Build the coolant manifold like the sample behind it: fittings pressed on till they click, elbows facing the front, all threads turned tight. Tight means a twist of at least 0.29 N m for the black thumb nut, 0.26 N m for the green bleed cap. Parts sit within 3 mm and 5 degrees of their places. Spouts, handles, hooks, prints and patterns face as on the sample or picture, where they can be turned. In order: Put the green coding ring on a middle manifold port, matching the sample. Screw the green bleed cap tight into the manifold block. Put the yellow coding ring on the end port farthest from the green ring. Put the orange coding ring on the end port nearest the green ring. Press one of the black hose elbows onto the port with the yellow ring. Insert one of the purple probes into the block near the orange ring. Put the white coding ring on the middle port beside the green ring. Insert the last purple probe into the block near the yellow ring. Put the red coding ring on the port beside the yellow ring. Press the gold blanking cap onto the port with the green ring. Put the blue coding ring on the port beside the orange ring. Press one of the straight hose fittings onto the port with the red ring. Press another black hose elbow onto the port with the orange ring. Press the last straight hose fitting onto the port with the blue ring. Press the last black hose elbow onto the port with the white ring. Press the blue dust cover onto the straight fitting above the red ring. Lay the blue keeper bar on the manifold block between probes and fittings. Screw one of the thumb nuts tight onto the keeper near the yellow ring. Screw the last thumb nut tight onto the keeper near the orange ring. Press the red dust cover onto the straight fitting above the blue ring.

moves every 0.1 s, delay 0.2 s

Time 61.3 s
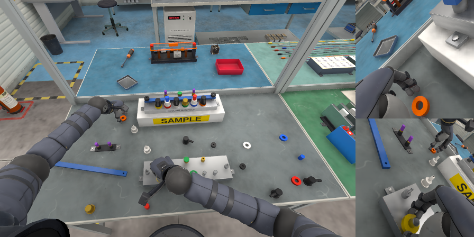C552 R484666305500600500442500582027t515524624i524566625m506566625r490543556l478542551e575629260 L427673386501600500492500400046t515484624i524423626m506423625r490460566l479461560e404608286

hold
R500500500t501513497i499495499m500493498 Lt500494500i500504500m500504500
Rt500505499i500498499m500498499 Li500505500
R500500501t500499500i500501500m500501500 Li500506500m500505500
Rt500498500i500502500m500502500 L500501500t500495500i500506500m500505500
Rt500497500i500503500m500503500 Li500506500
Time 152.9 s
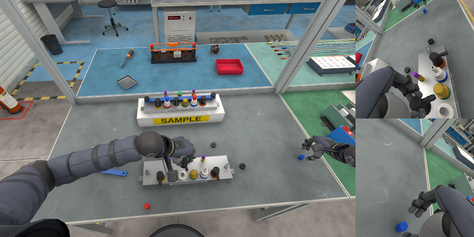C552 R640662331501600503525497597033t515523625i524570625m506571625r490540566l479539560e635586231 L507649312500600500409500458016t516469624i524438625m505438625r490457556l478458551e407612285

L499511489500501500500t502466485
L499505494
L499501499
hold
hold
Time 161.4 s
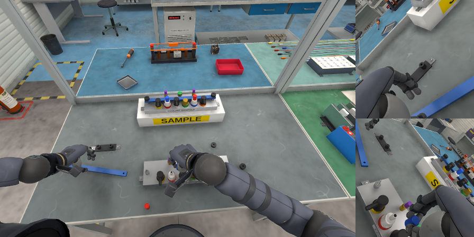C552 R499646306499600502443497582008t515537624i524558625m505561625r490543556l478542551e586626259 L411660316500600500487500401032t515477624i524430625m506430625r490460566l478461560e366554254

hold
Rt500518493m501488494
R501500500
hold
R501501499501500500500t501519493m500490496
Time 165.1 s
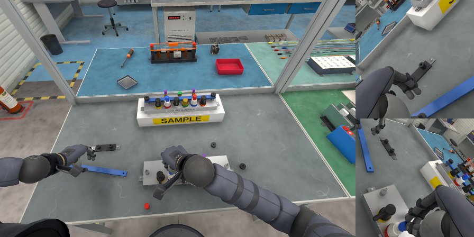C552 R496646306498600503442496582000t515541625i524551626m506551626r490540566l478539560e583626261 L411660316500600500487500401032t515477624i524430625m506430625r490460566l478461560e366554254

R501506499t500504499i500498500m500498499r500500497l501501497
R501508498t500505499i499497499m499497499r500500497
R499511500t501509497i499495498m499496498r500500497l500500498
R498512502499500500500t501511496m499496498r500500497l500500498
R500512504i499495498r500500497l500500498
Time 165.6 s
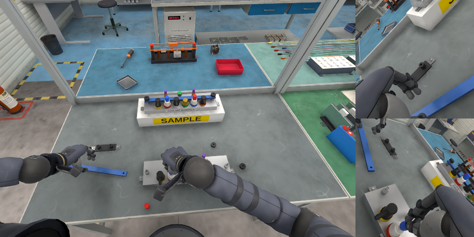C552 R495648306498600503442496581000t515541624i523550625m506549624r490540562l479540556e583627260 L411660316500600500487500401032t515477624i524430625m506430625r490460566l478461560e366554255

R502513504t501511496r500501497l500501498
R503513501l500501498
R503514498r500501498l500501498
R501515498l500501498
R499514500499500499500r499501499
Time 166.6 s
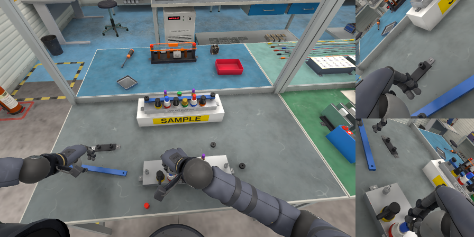C552 R495651307497600504442495581000t515545623i524550625m505550625r490542556l478542551e583627259 L411660316500600500487500401032t515477624i524430625m506430625r490460566l478461560e366554255

R501499500r500501500
R501490500
R501484500
R500488499
Ri498495498
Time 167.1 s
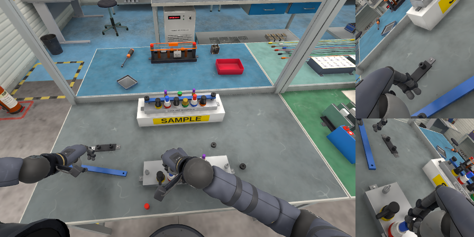C552 R495648306498600503442497581000t515544623i524550625m505550625r490543556l478542551e583626259 L411660315500600500487500401032t515477624i524430625m506430625r490460566l478461560e366553254

R500499500 L500500500
hold
hold
Rt500501500i499498500m501499500r500500499
Rr500499501l501499501 L497505500i500499500m500499500
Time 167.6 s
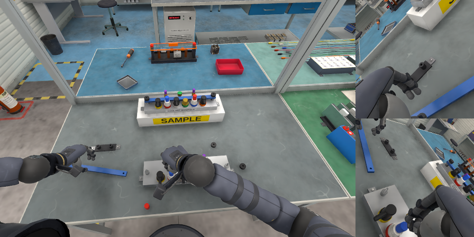C552 R496646306498600503442497581000t515544623i524550625m505550625r490543556l478542551e583626260 L411660316500600500487500401032t515477624i524430625m506430625r490460566l478461560e366554254

Ri499498499r500499503l501499502 L490513501
Ri500498499r500499504l501499503 L485519502
Rt500502499r500499504l500499503 L483521503500500501500
Rr500499503l500499503 L487521502
Ri500501500m499500500r500499502 L494519500
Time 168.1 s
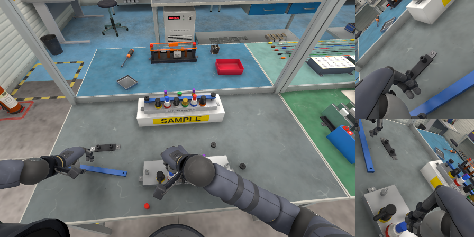C552 R496646306498600503442497581000t515542624i523549625m506550625r490542559l479541553e583626260 L406666316500600500487500401033t515477624i524429625m506429625r490460566l478461560e366557254

Rr500500502l501499502 L499513500
Rm500499500r500500501 L500506500
Rt500504499 Li500499500
Rr500500499l500501499
Rt500503499m500499499
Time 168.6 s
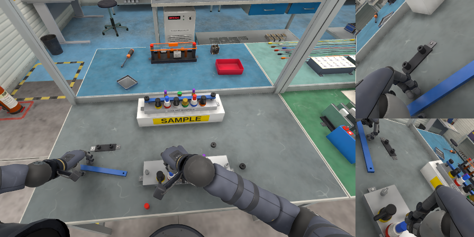C552 R495646306498600503442497581000t514541624i523548625m506550625r490541562l479539557e582626260 L403673317499600500486500401033t515478624i524429625m506429625r490460566l478461560e366564253

Ri501502500 Lt500500501
Ri501503501r500500501l500500501
R506501506500499500500t500500499i502508502m500502500 Lt500496500i500504500m500504500
R515502513t500491500i502513502m500511501r500500502l500500502 L500501500t500495500
R526504522500498500500t500481500i501519501m500520501r500499503l501499503 Lt500494499m500504500
R534506529499496499500t500480500i500521499m500520500r500499503 Lt500495500i500504500m500504500
R540507534499496499500t500487500l500500501 Lt500495500m500504501
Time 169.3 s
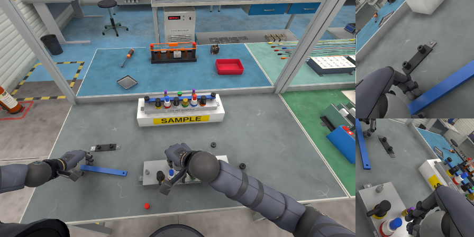C552 R502647311498600503440497580011t515534624i525559628m506560626r490541564l479540558e589624261 L403673317499600500487500401027t515475625i524433625m506433625r490460566l478461560e366563254

R542506535499496500500l500500501 Lt500496500i500504500m500504500
R542506535499496500500i500502500 Lt500494500i500504500m500505500
R541507535500496500500i499500500 Lt500494500i500504501m500500499
R541508535500495500500t500501500 Lt500499500m500499500
R542508535499495499500 Lt501493498i499502499m500503499l501500499
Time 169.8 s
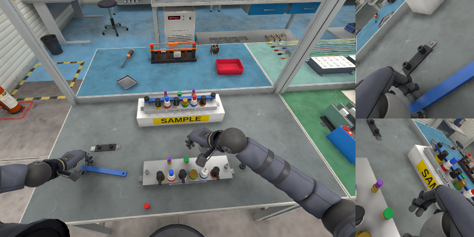C552 R524651330499600501434499575037t515521624i524573626m506573625r490540566l479539560e604614264 L403673317499600500486500401019t515471625i524437626m506437626r490460566l478461560e366563253

R537511531499496499500 L501495500t501487496i499505498m500507498r500500497l501499498
R530517526500497500500 L501483500t502482494i498506497m500508497l501500497
R522520517500498500500 L508470500t501484495i499507497r500500497l501500497
R513521508 L520461499t501484495i499509497m500509497r500500497l501500497
R505517503 L533464499500498500500r500500497
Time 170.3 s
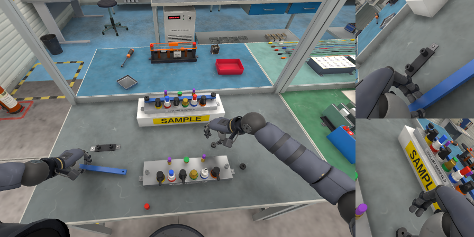C552 R543659345500600499429500570036t515522624i523573625m506573625r490540566l479539560e609607266 L405666316499600500487500401016t515469624i523437625m506438625r490460563l479461557e366557254

L544474499500497500500r500500497l500500498
L550485498500496499500m499509496r500500497l500500498
L551492498500496499500
L552494499500497500500r500499498l500499498
L552495498500497500500e517563506
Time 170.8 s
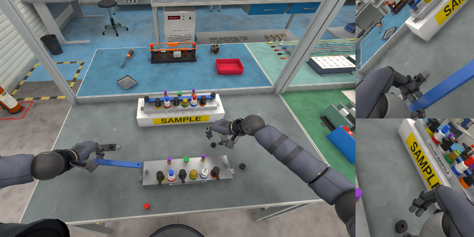C552 R544663347500600500429500570036t515522624i523573625m506573625r490540566l479539560e608609266 L428654316500600500492500400016t515469624i524438625m507438625r490460559l479461553e367565254

L553495498500497500500
L553495499500497500500r499499499l500499499
L553496499500497500500
L552496498500497500500
L552496498500497500500r500499499l500499499
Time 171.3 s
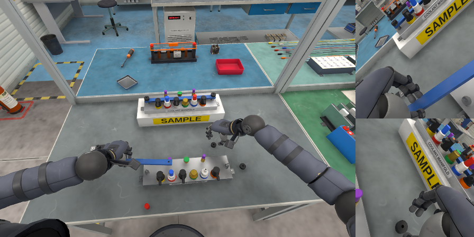C552 R544663347500600500429500570036t515522624i523573625m506573625r490540566l479539560e607609266 L458651316500600500498500400016t515469624i524438625m506438625r490459557l478459552e382601259

L552496498500497500500e554541520
L553495498500497500500e556534521
L553495498500497500500r500498499e558528519
L552497498500496500500e559523516
L551499498500496499500e557517512
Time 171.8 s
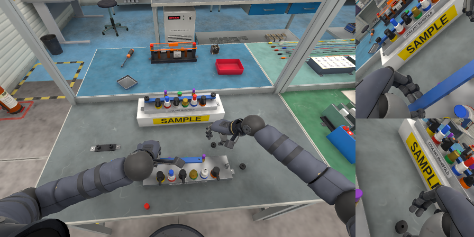C552 R544663347500600500429500570036t515522624i523573625m506573625r490540566l479539560e607609266 L486649315500600500504500400016t515469624i524438625m506438625r490458556l478458551e412623270

L547503498500497499500e550512508
L540507498500498500500e540507504
L528513499e525505500
L515517499e511503497
L506514499
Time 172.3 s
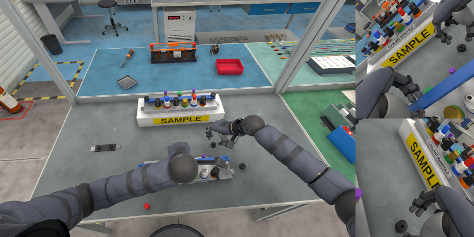C552 R543663347500600500429500570036t515522624i523573625m506573625r490540566l479539560e607609266 L509653315499600500509500400016t515469624i524438625m506438625r490457555l478458551e436629274

hold
L500500500
hold
hold
L499500499501500500500
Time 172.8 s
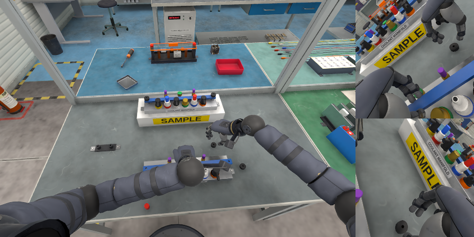C552 R544663347500600500429500570036t515522624i523573625m506573625r490540566l479539560e607609266 L511656315500600500509500400016t515469624i524438625m506438625r490457555l478458551e437630273

L499501497502500501500
hold
L499500498
L500500499
L501501498
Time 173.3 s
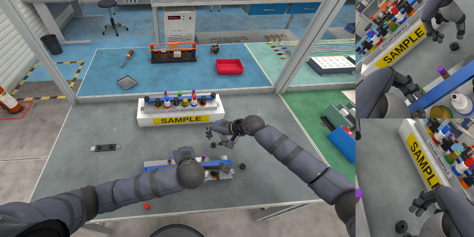C552 R544663347500600500429500570036t515522624i523573625m506573625r490540566l479539560e607609266 L511657314499600501509501400016t515469624i524438625m506438625r490457555l478458551e437630273

L501501499
L501500500
L500500501
L500500502
L499500501
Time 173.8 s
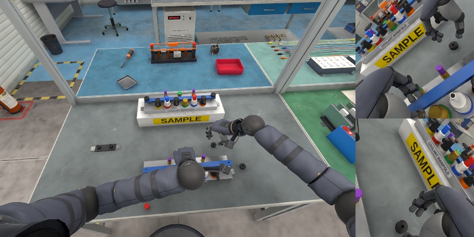C552 R544663347500600500429500570036t515522624i523573625m506573625r490540566l479539560e607609266 L511658314499600501509501400016t515469624i524438625m506438625r490457555l478458551e437630273

L499500499
hold
L500500498
L501501499
hold
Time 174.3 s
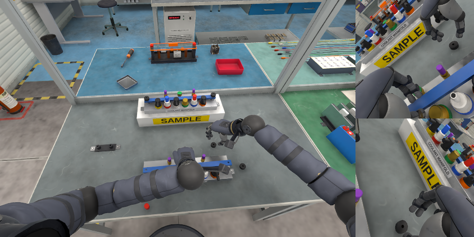C552 R544663347500600500429500570036t515522624i523573625m506573625r490540566l479539560e607609266 L511658314499600501509501400016t515469624i524438625m506438625r490457555l478458551e437630272

L501500501
L500500502
L499500501
L499501500
L500501499
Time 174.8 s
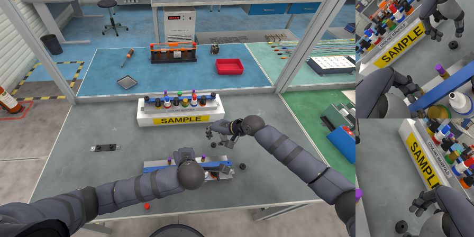C552 R544663347500600500429500570036t515522624i523573625m506573625r490540566l479539560e607609266 L511659314499600501509501400016t515470624i524439625m506439625r490457555l478458551e437630272

hold
hold
L500500500
L500504499
L499508499
hold
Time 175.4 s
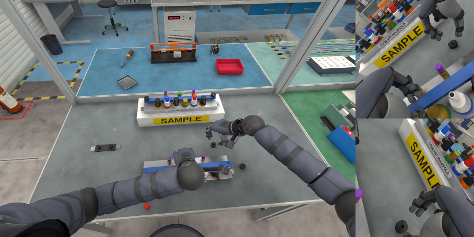C552 R544663347500600500429500570036t515522624i523573625m506573625r490540566l479539560e607609266 L511660314499600501509501400016t515470624i524439625m506439625r490457555l478458551e437630272

L500501500
hold
hold
R500507500
R501514499
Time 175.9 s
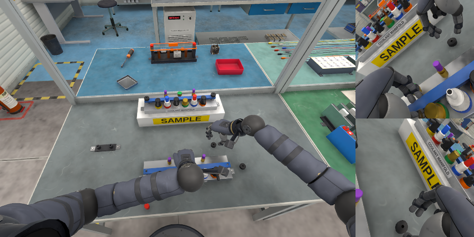C552 R544663347500600500429500570036t515522624i523573625m506573625r490540566l479539560e607609266 L511662314499600501509502400016t515470624i524439625m506439625r490457555l478458551e436630271

R501517499
R500516500
R500514500
R500511500
R500507500
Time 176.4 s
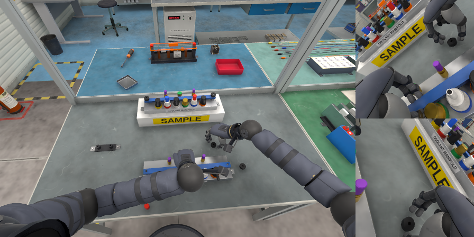C552 R544670346500600500429500570036t515522624i523573625m506573625r490540566l479539560e606611266 L511662314499600501509502400016t515470624i524439625m506439625r490457555l478458551e436630271

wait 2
Rt500503500i500496500m500496500 Lt502488497i499506499m500506498
Rt500504500i500495500m500495500 L500500500t501496499i500502499m500502499
Lt500501500i500499500m500499500
Rt500503500i500495500m500495500 Lt500502500i500498500m500498500
Rt500503500i500495500m500495500 Lt500503500i500497500m500496500
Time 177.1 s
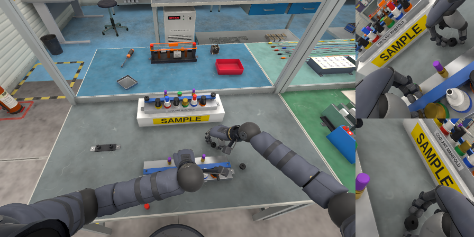C552 R544673347500600500429500570031t515524624i523569625m506570625r490540566l479539560e605612266 L511662314499600501509502400017t515470625i524438626m506439625r490457555l478458551e436630271

Rt500503500i500495500m500495500 Li500497500m500496500
Rt500503500i500495500m500495500
Rt500501500i500495500m500495500 Lm500496501
R500500500i500499500m500499500 Lm500496501
Rt501512497i499495498m500496498r500500499l500500499 Lm500495501
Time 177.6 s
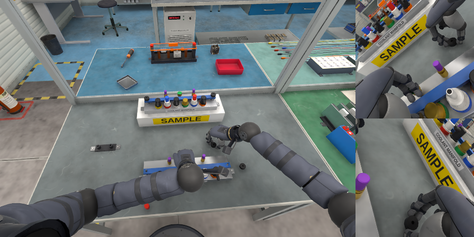C552 R544673347500600500429500570021t515527624i523562626m506563626r490540566l479539560e605612266 L511662314499600501509502400023t515474625i524434625m506437624r490457555l478458551e436630271

Rt503524492i499491496m500492495r500500497l500500497
Rt503530489i498487495m499487494l501500497 Lm500495502
R500498500i498487495m499487494r500500497e503497502 L500499501m500495502
R499488500i497486495m499486494r500500497l501501497 L499489501m501494502
R497476499 L496478501
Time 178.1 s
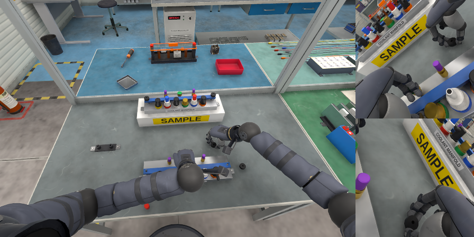C552 R544673347500600500429500570017t515530624i524561625m506562625r490540563l479539557e605612266 L511661314499600501509502400024t515474625i524434625m506436624r490457555l478458551e436630271

R489467494i498485495r500500497 L486472501500502500500m500500499r500501502l500501501e489494509
R478463489500499500500r500500497l500500498 L473471500500505500500m500502499e475491509
R471471487500492500500 L463476500499510500500t499500500m500503500r500503503l501503503e459488505
R467482485500485500500r499501498l500500498 L458484501499515500500i499499500m500502500r500501504l501501505e446482501
R462490482500482500500 L454490503500516500500t499499500l501501504e436475496
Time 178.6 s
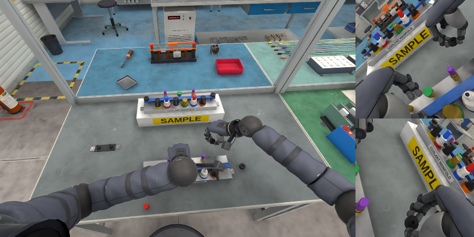C552 R538659344500600500428500570016t515530624i525561625m505561625r491540559l479540554e607608267 L505650314499600502506502400026t516474625i524434625m506431625r490457557l478459551e430628274

R456494479500482500500 L451491503500516500500r500500503
R453496477500483500500r500501499l500501499 L449491501499515500500l500500502
R452496476500484500500 L448491501499515500500r500500502
R452496476500484500500 L448491501500515500500r500500502l500500502
R452497476499484500500t505527489r500501499l500501499 L448492501500515500500r500500502
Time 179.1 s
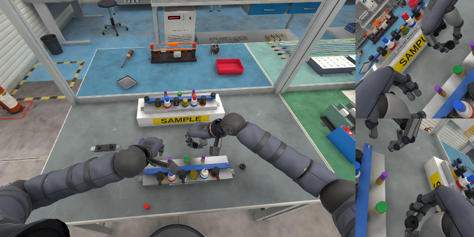C552 R517653333500600500410500544016t514530624i525560625m505561625r490541557l479540552e600609273 L479643314499600501477501403025t515473625i523433625m506433625r490459562l479461556e397613270

R452497477499483500500 L449492502499515500500r500500502l500500502
R453497477500483500500 L452492502499516499500r500500502
R456497478500483500500 L459494502499515499500l501500501
R459499480500483501500 L466496502500513500500r500501501
R465501483500486501500i496485494r499501500 L472498502500507500500r500501501
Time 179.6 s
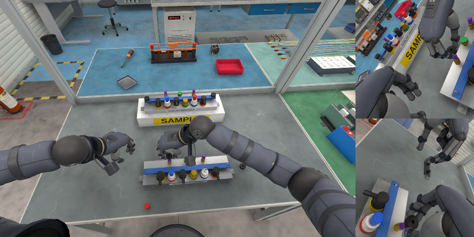C552 R491652320501600500401501514015t515531624i525561625m505561625r490542556l478542551e584611282 L452639315500600500449500414025t515473625i523433625m506433625r490459565l478461559e369572258

R472503486500489500500 L478501501
R479507489500494500500 L489502500
R485511492 L497501500500500500500
R492508495
R498502499
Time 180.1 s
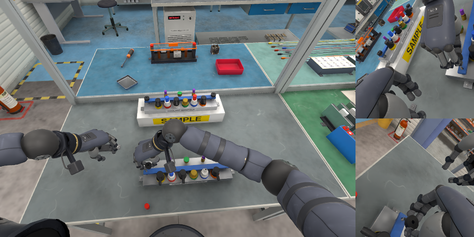C552 R472654310501600500400501490016t515531624i524561625m505561625r489543556l478542551e568612285 L438638315500600500439500421025t515473625i523433625m506433625r490460566l479461559e366552254

hold
hold
R500503500
R500507500t503526490
R500509500
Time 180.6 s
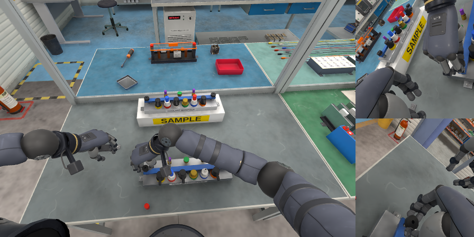C552 R471655310500600500400500491016t515531624i524561625m505561625r489543556l478542551e567613285 L438638315500600500439500421025t515473625i523433625m506433625r490460566l479461559e366552254

R501508500
hold
R500502500
hold
hold
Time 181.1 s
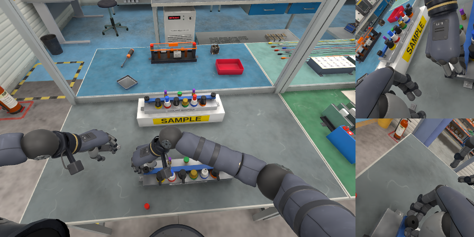C552 R471659310500600500400500491016t515530624i524561625m505561625r489543556l478542551e567614284 L438638315500600500439500421025t515473625i523433625m506433625r490460566l479461559e366552254

R501501500500522500500
R501501500500543500500
R501501499500552500500
R500501500500552500500
R500500500501534500500
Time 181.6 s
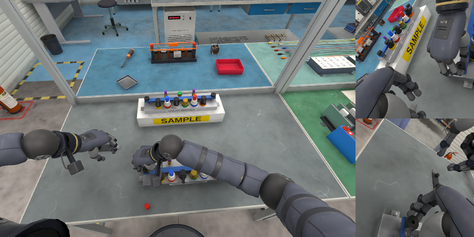C552 R470659310500600500409500541016t514530624i524561625m505561625r489543556l478542551e568621275 L438638315500600500439500421025t515473625i523433625m506433625r490460566l479461559e366553254

R501500500501513500500
hold
hold
R500501500t503522492i498487495m500490495
Rt501508498i499495499m500496499
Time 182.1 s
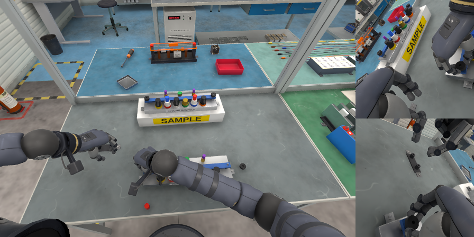C552 R471659310499600500425499566016t514530624i524561625m505561625r489543556l478542551e564626268 L438638315500600500439500421025t515473625i523433625m506433625r490460566l479461559e366552254

Rt500499500i500501500m500501500
Rt500498500i500502500m500502500
R501502500t500498500i500503500m500503500
Rt500497500i500504500m500504500
Rt501494500i500509500m501508500r500499504l500499501
Rt501495500i499509500l501498505
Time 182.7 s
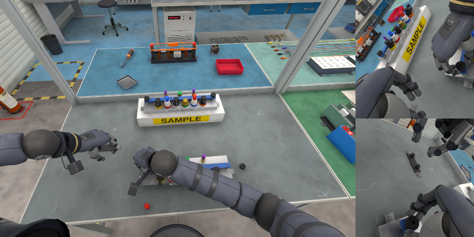C552 R470659310500600500425500566021t514527624i524563625m505563625r489543556l478542551e564626269 L438638315500600500439500421025t515473625i523433625m506433625r490460566l479461559e366552254

Rt501497500i500505500m501504500r501497504l500498504
R495499500i500501500r500499505l501499506
R485499499i500499500r500499505
R479499502r500500504l501499504
R479499507t500501500l500500502e483492514
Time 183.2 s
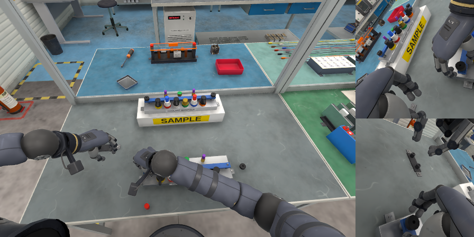C552 R469659310500600500425500566034t515522624i524572625m506571625r490540562l478540557e561626269 L438638315500600500439500421025t515473625i523433625m506433625r490460566l479461559e366552254

R485500514500500500500t501505500r500500501l500500501e491486522
R495500521t500507500r500500501e499483524
R506500522t498508500e507485520
R518500516t494506500e516492511
R523501505
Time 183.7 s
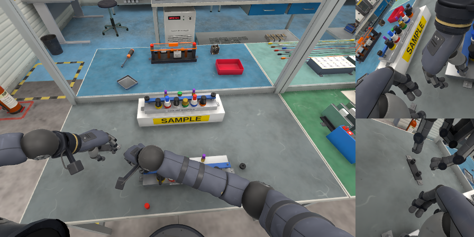C552 R462659316500600500425500566033t520523624i524571625m506571625r490540566l478539559e558619279 L438638315500600500439500421025t515473625i523433625m506433625r490460566l479461559e366552255

R522501493t494497500
R515501484t497494500
R504500481t499493500
R494500482t501492501
R485500486t504493501
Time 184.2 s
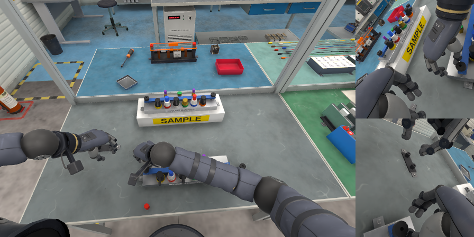C552 R470659315500600500425500566027t512529623i524571625m506571625r490540566l478539559e565620277 L438638315500600500439500421025t515473625i523433625m506433625r490460566l479461559e366552254

R480500494t507497501
R480500504t508502501e482495508
R485500513t507506500e488488516
R493500521t504509500e496485518
R505500522t500511499e504489513
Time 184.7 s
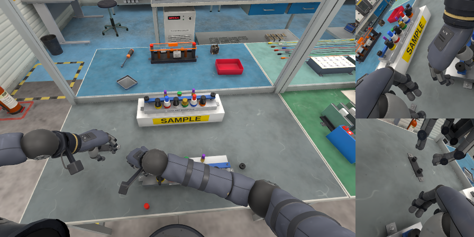C552 R463659312500600500425500566043t516514625i524571625m506571625r490540566l478539559e559619279 L438638316500600500439500421025t515473625i523433625m506433625r490460566l479461559e366552255

R517500517t495511499
R522501507t493505499
R522501495t491498500
R516501485t493493501
R505501480t497490502
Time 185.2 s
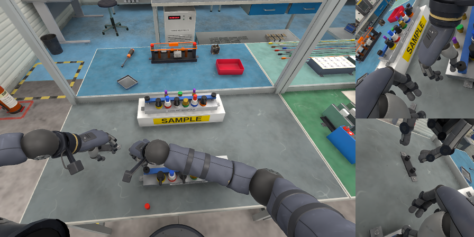C552 R466659318500600500425500567024t519532623i524571625m506571625r490540566l478539559e563616281 L438638315500600500439500421025t515473625i523433625m506433625r490460566l479461559e366552254

R495501481t499489502
R485501485t504490502
R480500493t508494501
R480501504t509500500
R485501513t508505500
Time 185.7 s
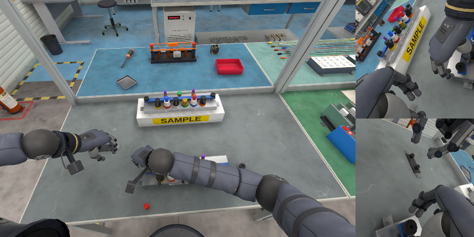C552 R466659310500600500425500566039t508517624i524571625m506571625r490540566l478539559e562619279 L438638315500600500439500421025t515473625i523433625m506433625r490460566l479461559e365552254

R493500521t505509500
R504500522t501512499
R516500516t496511499
R523501507t493506499
R523502495t491499500e521500498
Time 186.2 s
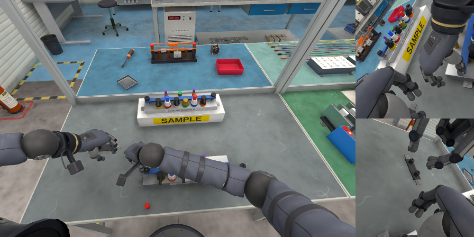C552 R463659317500600500425500566032t524524624i524571625m506571625r490540566l478539559e561617281 L438638315500600500439500421025t515473625i523433625m506433625r490460566l479461559e367552254

R516502486t492493501
R505501480t496489502
R495501480t498488502
R485501485t503490502
R480500493t507494502
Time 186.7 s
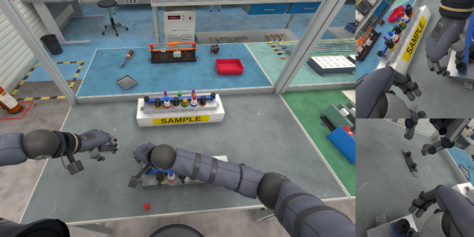C552 R469659313500600500425500566029t508527623i524571625m506571625r490540566l478539559e566618278 L438638315500600500439500421025t515473625i523433625m506433625r490460566l479461559e365552254

R480500504t509499501
R485501513t508505501
R493501521t505509500
R504501522t501512499
R516500517t496511499
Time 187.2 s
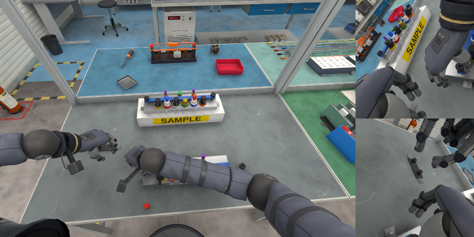C552 R462659312500600500425500566044t517512625i524571625m506571625r490540566l478539559e559618280 L438638315500600500439500421025t515473625i523433625m506433625r490460566l479461559e366553255

R523501507t493506499
R523501495t491500500
R516502485t492494501
R506502480t495489502
R499502481t499485503e503503496
